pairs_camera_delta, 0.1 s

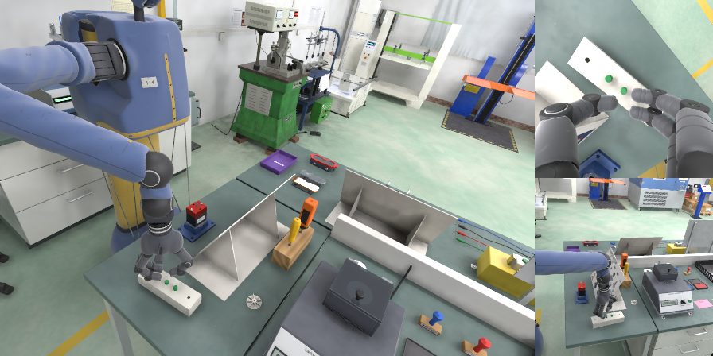R -304 290 838, -10 86 50, -98 -1 -18, 18, tips 0 -21 159, 15 20 160, -15 20 161. Base. Camera 826, 15 -81 -57

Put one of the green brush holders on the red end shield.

position x=+1 y=+18 z=+9 rotation rx=+4.6 ry=-1.3 rz=+3.2 grip=-1 thumb thumb_x=+0 thumb_y=+0 thumb_z=-1 index index_x=+0 index_y=+0 index_z=+0 middle middle_x=+0 middle_y=+0 middle_z=+0 | base forward=+0 left=+0 turn_left=-0.1
